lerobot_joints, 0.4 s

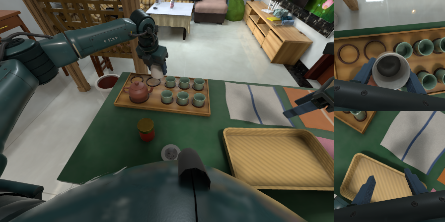R joints 72 80 -60 120 -84 83 -6, 409 -314 169, 24 24 -94, 70 -71 0, 65. L joints 87 27 -84 74 -103 76 28, 621 125 116, 32 -11 -94, -33 -94 0, 61. Torso joints 283. Base. Head 8 50. Camera 106 11 457, 64 9 -76, 14 -99 0
{"right_j1.pos": 72.4, "right_j2.pos": 80.3, "right_j3.pos": -59.5, "right_j4.pos": 119.5, "right_j5.pos": -84.1, "right_j6.pos": 83.2, "right_j7.pos": -5.5, "right_grip.pos": 59, "left_j1.pos": 86.8, "left_j2.pos": 27.2, "left_j3.pos": -84.1, "left_j4.pos": 74.1, "left_j5.pos": -103.0, "left_j6.pos": 76.0, "left_j7.pos": 28.1, "left_grip.pos": 55, "t1.pos": 283.3, "forward.pos": 0.0, "left.pos": 0.0, "turn_left.pos": 0.0, "pan.pos": 8.0, "tilt.pos": 49.9}

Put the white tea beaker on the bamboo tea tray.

{"right_j1.pos": 72.4, "right_j2.pos": 80.4, "right_j3.pos": -59.5, "right_j4.pos": 119.5, "right_j5.pos": -84.1, "right_j6.pos": 83.2, "right_j7.pos": -5.6, "right_grip.pos": 59, "left_j1.pos": 85.5, "left_j2.pos": 25.5, "left_j3.pos": -84.4, "left_j4.pos": 65.4, "left_j5.pos": -103.9, "left_j6.pos": 73.6, "left_j7.pos": 26.3, "left_grip.pos": 53, "t1.pos": 283.3, "forward.pos": -0.1, "left.pos": 0.0, "turn_left.pos": 0.0, "pan.pos": 8.0, "tilt.pos": 49.7}
